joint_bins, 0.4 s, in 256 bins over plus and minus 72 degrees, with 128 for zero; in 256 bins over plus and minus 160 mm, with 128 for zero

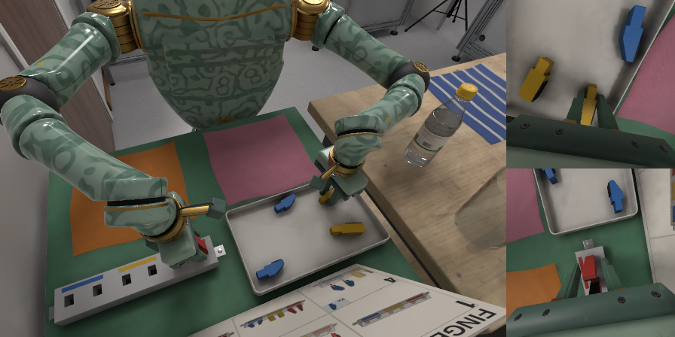R joints 108 27 -93 72 136 -98 -25, 609 -119 70, -5 26 -97, 99 16 0, 38. L joints 88 41 -73 102 122 -122 26, 525 199 18, 0 0 -100, -96 -27 0, 23. Torso joints 221. Base. Camera 835 -77 595, -59 16 -80, 21 98 4

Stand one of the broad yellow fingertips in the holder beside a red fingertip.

135 127 128 127 136 121 130 88 137 128 126 128 138 126 136 0 128 128 128 128
